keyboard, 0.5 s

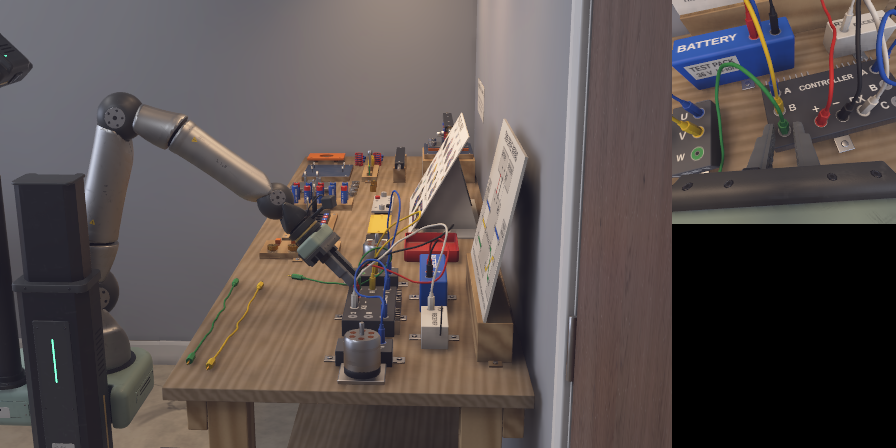R 22 611 1847, 69 70 -18, -26 0 -97, 21. Base. Camera 670, 0 26 97, 100 2 0

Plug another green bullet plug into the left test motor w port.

> a38 r34 w17 i8 e4 j14 z39
